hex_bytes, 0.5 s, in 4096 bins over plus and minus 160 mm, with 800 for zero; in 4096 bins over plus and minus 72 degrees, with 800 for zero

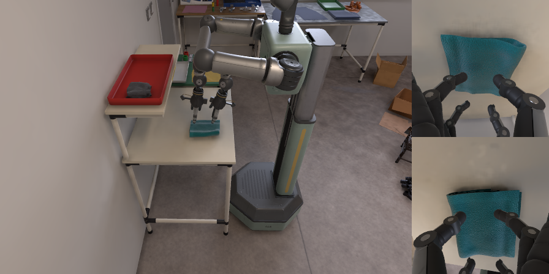R -87 958 1230, -16 97 -18, 2 19 98, 43, tips 0 -32 145, 23 102 129, 0 29 146, -23 103 129. L 21 960 1229, -30 95 -8, -3 -9 -100, 40, tips 0 29 145, 23 -103 129, 0 -28 146, -23 -102 130. Base. Camera 1039, -2 67 74, 100 2 0

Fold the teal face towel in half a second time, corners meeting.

7BEA7080E7D3804812AE88007D98168007F77FC80083F8218007F88028575A68417EE7F0804B6A8008058088007F07F28007FB801800802802800800800
